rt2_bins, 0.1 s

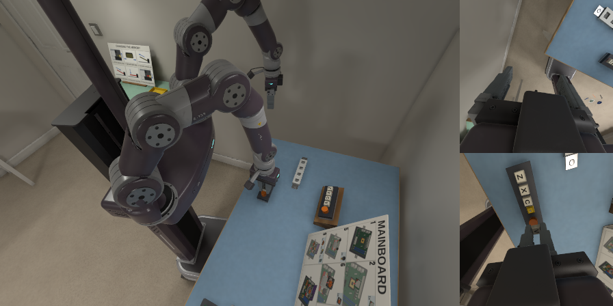R 333 34 79, 1 0 -100, 95 -31 1, 17. L 328 428 206, 0 0 -100, 0 -100 0, 94. Base. Camera 383 -417 805, -23 63 -74, 97 19 -13

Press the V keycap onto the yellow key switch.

0 129 133 123 128 128 128 255 128 128 128 128 128 128 0 128 128 128
